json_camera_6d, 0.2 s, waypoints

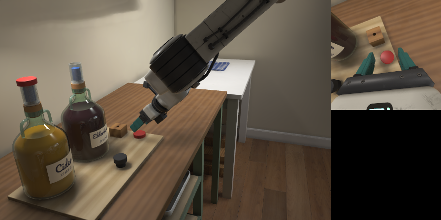R -93 51 1035, -58 53 62, 53 -34 78, 66. Base. Camera 506, -3 -92 -38
{"arm": {"position": [-0.093, 0.051, 1.035], "rotation": [-0.623, -0.778, 0.082, 0.528, -0.340, 0.778], "gripper": 0.066}, "base": [0.000, 0.000, 0.000]}

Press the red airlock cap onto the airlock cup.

{"arm": {"position": [-0.100, 0.065, 1.045], "rotation": [-0.623, -0.778, 0.082, 0.528, -0.341, 0.778], "gripper": 0.066}, "base": [0.000, 0.000, 0.000]}
